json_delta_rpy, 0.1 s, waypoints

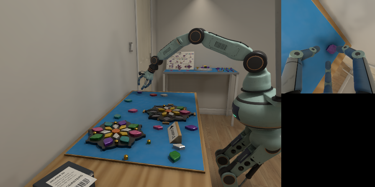R 711 -242 80, 51 -14 -85, 19 -94 27, 51, tips 0 -34 147, 29 17 147, -29 17 147. Base. Camera 359 1228 433, 24 -94 -26, -97 -24 -3

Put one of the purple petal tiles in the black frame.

{"arm": {"position": {"x": 31.8, "y": -36.0, "z": -20.3}, "rotation": {"roll": -0.1, "pitch": 0.4, "yaw": -8.3}, "grip": 0.35, "thumb": {"thumb_x": 0.0, "thumb_y": 0.4, "thumb_z": -0.7}, "index": {"index_x": 0.3, "index_y": 0.2, "index_z": 0.1}, "middle": {"middle_x": 0.0, "middle_y": -0.1, "middle_z": 0.1}}, "base": {"forward": 0.1, "left": 0.2, "turn_left": 0.0}}
